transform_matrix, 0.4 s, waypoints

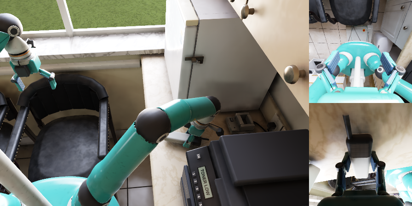R 288 -555 918, 8 23 -97, -95 32 0, 46. L 371 -14 1189, 0 0 -100, 0 -100 0, 96. Camera -252 -362 1755, 67 -6 -74, -9 -100 0
right matrix: -0.308 -0.948 0.076 0.288 -0.921 0.318 0.226 -0.555 -0.238 0.000 -0.971 0.918; gripper: 0.046
left matrix: 1.000 0.000 -0.001 0.371 0.000 -1.000 0.001 -0.014 -0.001 -0.001 -1.000 1.189; gripper: 0.096

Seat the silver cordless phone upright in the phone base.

right matrix: -0.250 -0.968 0.001 0.293 -0.950 0.245 -0.195 -0.577 0.188 -0.050 -0.981 1.008; gripper: 0.030
left matrix: 1.000 0.000 0.000 0.371 0.000 -1.000 0.000 -0.013 0.000 0.000 -1.000 1.189
